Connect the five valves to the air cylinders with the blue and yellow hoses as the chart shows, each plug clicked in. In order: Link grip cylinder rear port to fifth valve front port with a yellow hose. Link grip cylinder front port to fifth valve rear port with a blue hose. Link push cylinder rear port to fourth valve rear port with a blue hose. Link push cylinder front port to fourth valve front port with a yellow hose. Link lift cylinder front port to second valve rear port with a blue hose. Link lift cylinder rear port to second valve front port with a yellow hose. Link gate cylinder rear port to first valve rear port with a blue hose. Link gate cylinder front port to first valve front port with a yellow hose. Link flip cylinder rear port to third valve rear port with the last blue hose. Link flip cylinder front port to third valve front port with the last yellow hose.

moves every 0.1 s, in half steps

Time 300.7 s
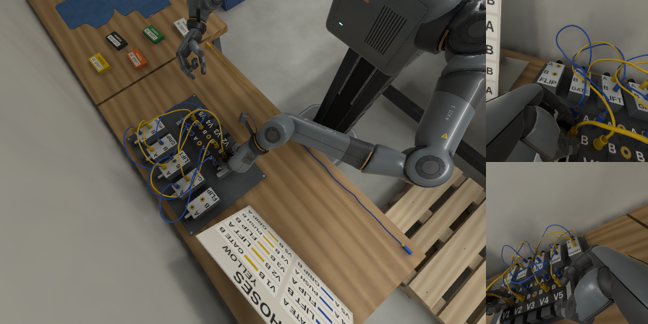C569 R450648386540547421408522467011t517527623i525565625m506544575r487540567e504584497 L474670319448574543539476589011t517473624i525435625m506456575r487460567e596628294

Re507528513
Re510534516
Re510540516
R500500502e510550514
Re515560517
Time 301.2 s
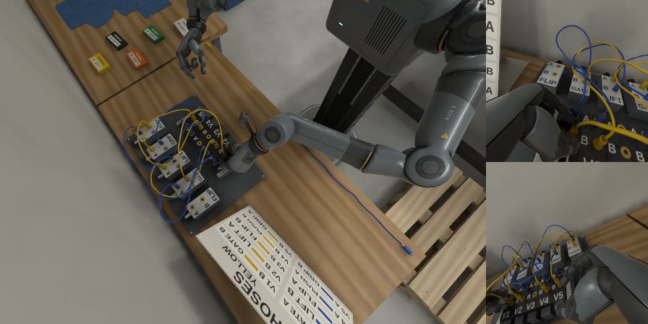C569 R451647386540547421408522467011t517527623i525565625m506544575r487540567e507594501 L474670319448574543539476589011t517473624i525435625m506456575r487460567e596628294

R503502497500502502500e516556513 L504496499
R509504487505500505500e502524501 L514486490e512486489
R518504475510500506500e487488491 L524472481e524476481
R526504465515498509500 L534458473e533470477
R533508459518498512500 L542444469
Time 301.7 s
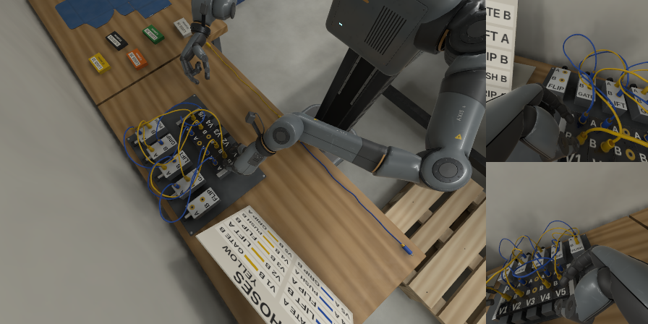C569 R455649381538556426407520468011t517527623i525565625m506544575r487540567e506599501 L480663315447574543539476589011t517473624i525435625m506456575r487460567e601624291

R536508454520498514500 L546428463
R539508449522500515500 L556428459497502497500
R542508446522498515500 L567446448492502492500e564442476
R543510444522498515500 L577470437487504489500e567440481
R542510444523498517500 L579492430484506485500
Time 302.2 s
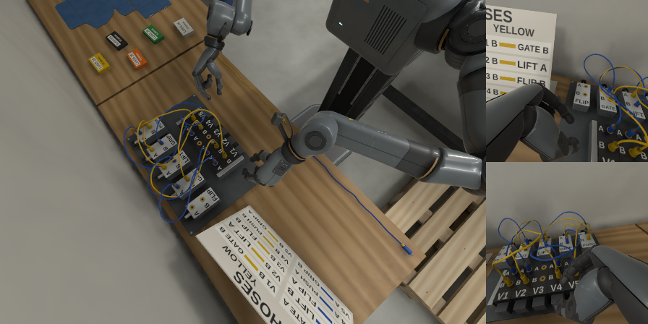C569 R466653367530574440406514470011t517527623i525565625m506544575r487540567e501613493 L498650301452579538539480590011t517473624i525435625m506456575r487460567e617611285

R538508447522498515500 L579512430483506482500
R535508452520498514500 L577522431481506480500
R536510456520498514500 L574526432481506480500
R537510458519498512500 L574530432480506478500
R537506458519498512500 L571532430478506479500
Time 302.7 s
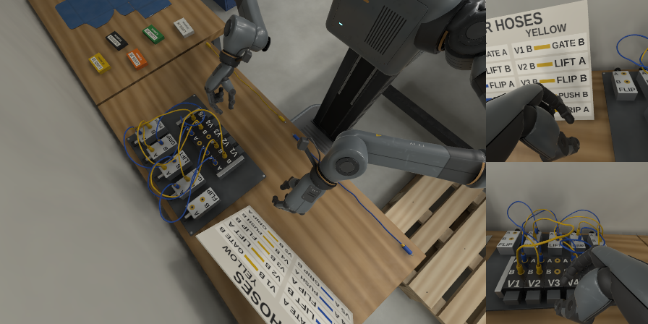C569 R475655355521587456405508470011t517527623i525565625m506544575r487540567e493624477 L519656283470592525541489591011t517473624i525435625m506456575r487460567e633602285

R535504460522498513500 L568532427478506479500e534470506
R536502464522498513500 L563532424478506479500
R537502468522498513500 L558532419478506479500
R536498472522496513500e482500428 L555534416476506477500
R537494476522496513500e481490433 L551534415476506477500
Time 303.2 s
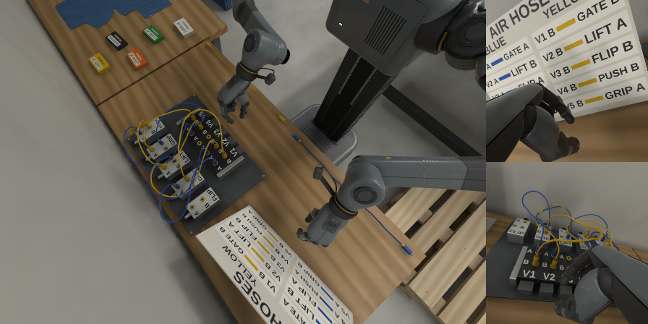C569 R484656347510596475405501469011t517527623i525565625m506544575r487540567e487628457 L535665260490599506545499589011t517473624i525435625m506456575r487460567e640597286

R538494480522498513500e481482433 L546534414476506477500
R539496482522498515500e486486429 L546534414476506477500
R543496483525498516500e492492426 L552532419475506475500
R554500484527496516500 L567526431473508476500
R564506486529496517500 L584520448473508476500
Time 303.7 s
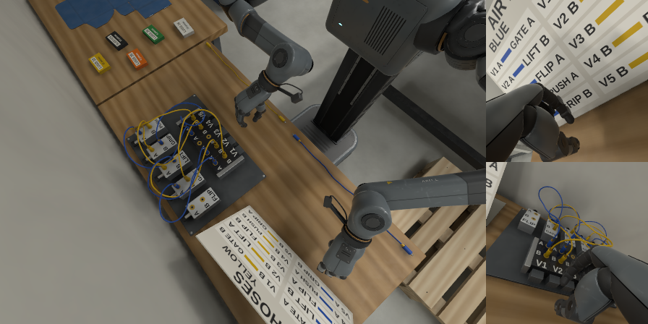C569 R496656344495600497406495467011t517527623i525565625m506544575r487540567e484625438 L552673239512598483552509585011t517473624i525435625m506456575r487460567e642598287

R573512488530496519500e508484403 L597510469474506478500
R579516486529496517500e498432395 L603504492476506479500
R578520491527496516500e499388389 L605498508479506481500
R573522494527498516500e513380389 L604494519483504482500
R569524497524498514500e538400389 L603490525484504485500
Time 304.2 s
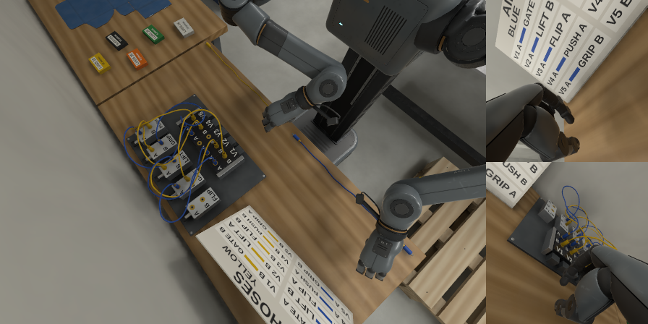C569 R515661342478595523408488462011t517527623i525565625m506544575r487540567e486606409 L580673238527589463558515580011t517473624i525435625m506456575r487460567e655588293

R569522497524498513500e551422400 L604490529484504485500
R571522496524496513500e566440403 L603490532486504485500
R569522497524496513500e573456413 L598490529488504485500
R561522497521498511500e574470427 L587490525488504486500
R551518497517498510500e566478444 L574492523489502488500
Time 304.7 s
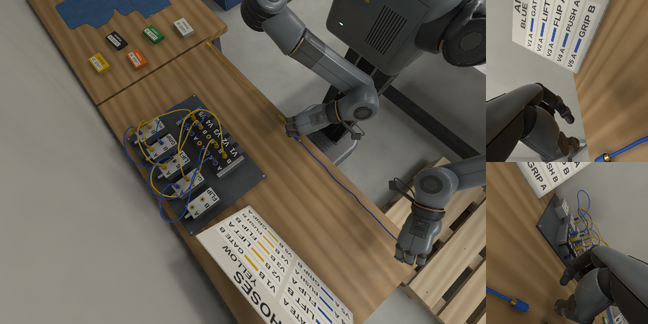C569 R531667342465585541411484457011t517527623i525565625m506544575r487540567e503591385 L606670246536580451563518575011t517473624i525435625m506456575r487460567e664572304

R541514498512498507500e561482456 L558496518492502492500
R529510499509500504500e546486470 L542496512494500493500
R513506501505500503500e523492486 L520498505
hold
hold
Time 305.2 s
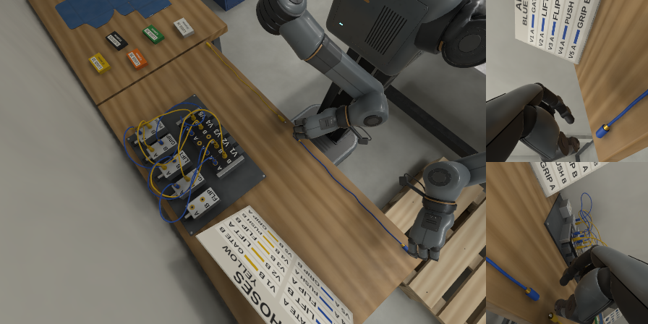C569 R536669342462581545412483456011t517527623i525565625m506544575r487540567e513588378 L613669248538576448564518574011t517473624i525435625m506456575r487460567e665567307

hold
R502512500502500501500e515492492 L499512502495500497500
R503526497505500503500e529490484 L499524502490500494500
R503534495505498505500e538496480 L497534505489498490500
R503534495505498505500e522514488 L497536503489498490500
